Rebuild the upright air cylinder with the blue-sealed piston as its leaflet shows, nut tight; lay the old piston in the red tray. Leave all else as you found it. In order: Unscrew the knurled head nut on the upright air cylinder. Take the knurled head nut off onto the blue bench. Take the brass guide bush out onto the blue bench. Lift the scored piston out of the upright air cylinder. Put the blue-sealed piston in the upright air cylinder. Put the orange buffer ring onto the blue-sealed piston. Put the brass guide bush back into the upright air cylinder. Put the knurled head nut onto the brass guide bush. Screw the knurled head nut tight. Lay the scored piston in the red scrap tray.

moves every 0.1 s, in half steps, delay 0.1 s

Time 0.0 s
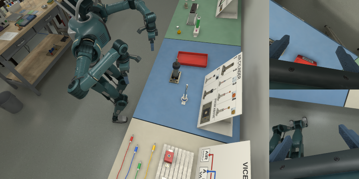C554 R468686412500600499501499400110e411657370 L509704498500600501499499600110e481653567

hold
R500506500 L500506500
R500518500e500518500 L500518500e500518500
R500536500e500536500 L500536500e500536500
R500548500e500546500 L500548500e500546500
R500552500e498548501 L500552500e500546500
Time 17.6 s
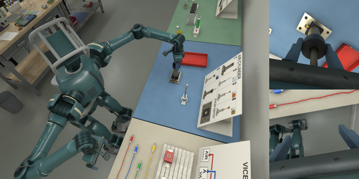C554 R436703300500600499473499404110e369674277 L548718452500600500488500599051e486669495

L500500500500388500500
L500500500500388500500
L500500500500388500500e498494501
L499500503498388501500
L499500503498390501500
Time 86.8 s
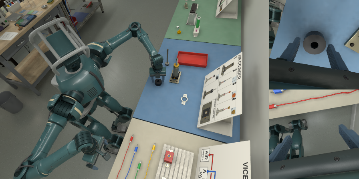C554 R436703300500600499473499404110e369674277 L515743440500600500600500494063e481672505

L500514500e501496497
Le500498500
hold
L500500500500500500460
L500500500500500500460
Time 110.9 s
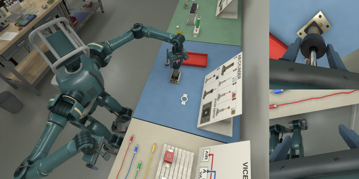C554 R436703300500600499473499404110e369674277 L547718452500600500408500461058e486668495

L500500500500386500500
L500500500500386500500e498494501
L500500500498388501500
L500500500498388501500
L500500500501388502500
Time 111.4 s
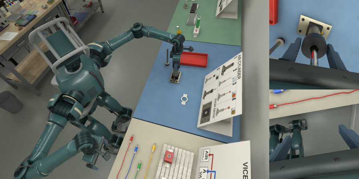C554 R436703300500600499473499404110e369674276 L548718452500600500487500401058e486667495

L500500500501388502500e497492499
L500500500500386500500
L500500500500386500500
L500502500501388502500
L500500500501388502500
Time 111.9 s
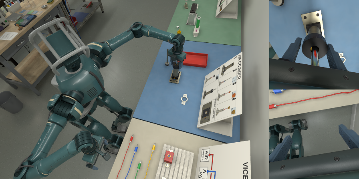C554 R436703300500600499473499404110e369674276 L547718452500600500579500438058e486665495

L500500500500388500500e496490501
L500500500500388500500
L500500500500386500500
L499500498500394500500
L500500500500434500500
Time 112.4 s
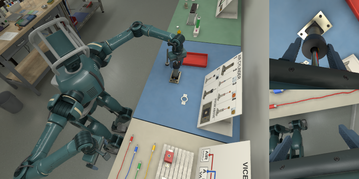C554 R436703300500600499473499404110e369674277 L548718452500600500593500536058e486664494

L500500500500476500500
L500500500
L500500500500500500460
L500500500498500501460
L500500500498500501460
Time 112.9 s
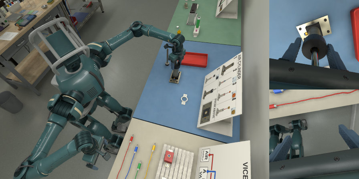C554 R436703300500600499473499404110e369674277 L548718452500600500579499562056e486664495

L497500499501500502490
L497500499501500502490
L497500499500500500490
hold
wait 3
L497500499500548500500
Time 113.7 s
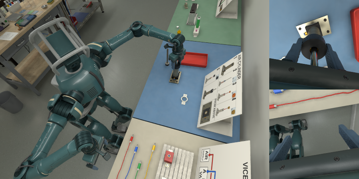C554 R436703300500600499473499404110e369674277 L548718452500600500578500562051e486664494

L497500499500594500500
L497500499500612500500
L497500499500614500500e500500500
L497500499500614500500
L497500499500614500500
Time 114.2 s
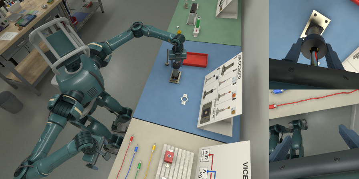C554 R436703300500600499473499404110e369674276 L548718452500600500599500484051e486665494

L497500499499616498500
L497500499499616498500
L496500499499616498500
L496500499499614498500
L496500499499614498500
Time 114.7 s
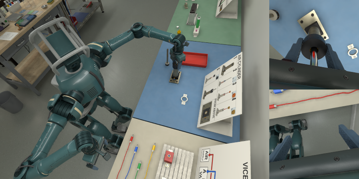C554 R436703300500600499473499404110e369674276 L548718452499600500536501407051e486666494

L496500499499616498500e498502505
L496500499499616498500
L496500499499614498500
L496500499500614500500
L496500499500616500500
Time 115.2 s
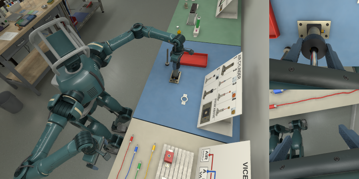C554 R436703300500600499473499404110e369674276 L548718452500600500438500421051e486667495

L496500501500616500500e499500503
L496500501500614500500
L496500501500614500500
L496500501500614500500
L496500501500616500500
